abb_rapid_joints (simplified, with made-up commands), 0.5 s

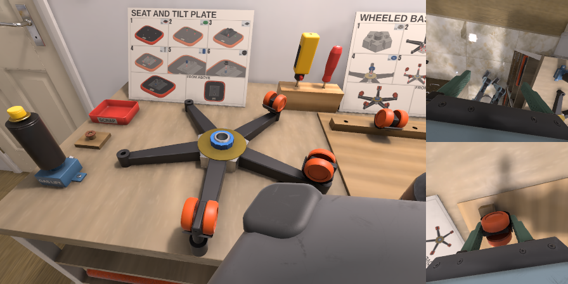R joints 121 136 -76 52 88 -96 69, -122 -824 62, 4 -7 -100, -46 88 -9, 57. L joints 160 43 -90 86 -64 114 -105, 502 265 275, 0 0 -100, 44 -90 1, 110. Torso joints 275. Base. Head -52 40. Camera 205 -67 365, 47 -60 -65, -79 -62 0
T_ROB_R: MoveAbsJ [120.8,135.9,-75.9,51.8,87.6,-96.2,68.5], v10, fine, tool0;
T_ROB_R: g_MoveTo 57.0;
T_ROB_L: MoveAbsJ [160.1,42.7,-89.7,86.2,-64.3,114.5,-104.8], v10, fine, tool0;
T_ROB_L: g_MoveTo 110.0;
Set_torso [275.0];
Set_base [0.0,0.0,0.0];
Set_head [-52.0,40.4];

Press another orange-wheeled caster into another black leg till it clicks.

T_ROB_R: MoveAbsJ [113.7,136.2,-67.8,53.0,90.1,-101.8,70.5], v150, fine, tool0;
T_ROB_R: g_MoveTo 47.2;
